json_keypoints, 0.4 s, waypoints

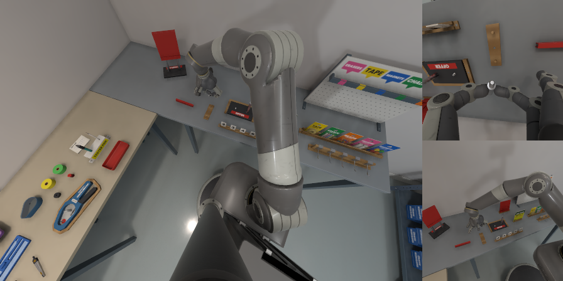R 491 471 115, 20 -13 -97, 1 99 -13, 9, tips 0 -19 158, 30 99 175, 0 13 160, -30 108 170. Base. Camera -11 185 817, 31 18 -93, 50 -87 0
{"arm": {"points": [466.5, 487.2, 231.6, 490.4, 456.9, 117.1, 490.7, 485.3, 113.2], "thumb": [0.0, -19.4, 158.0], "index": [30.3, 98.7, 174.7], "middle": [0.0, 12.5, 159.6], "ring": [-30.3, 108.1, 170.2]}, "base": [0.0, 0.0, 0.000]}

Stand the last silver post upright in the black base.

{"arm": {"points": [459.5, 475.6, 241.0, 502.4, 443.8, 133.0, 489.9, 457.7, 125.8], "thumb": [0.0, -16.0, 156.3], "index": [30.3, 94.6, 176.5], "middle": [0.0, 7.4, 156.8], "ring": [-30.3, 108.0, 170.5]}}
